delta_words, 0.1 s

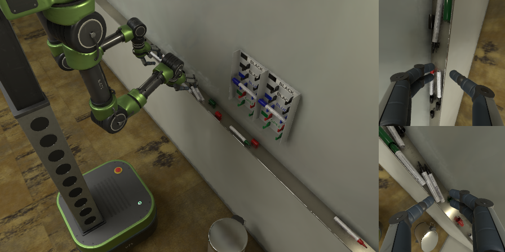R -15 1063 1194, 57 71 40, 79 -61 -6, 29, tips 0 -24 145, 12 22 146, -12 22 147. L -196 1087 1434, 51 79 35, -65 62 -44, 29, tips 0 24 145, 12 -22 146, -12 -23 147. Base. Camera 1153, -1 75 66, 100 2 0

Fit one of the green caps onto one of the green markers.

R left 32 down 28 away 53 tipnear 16 ccw 16 tipright 1 close 1t500500500i500500500m500500500 L right 0 open 1t500500500i500500500m500501500 B500500500
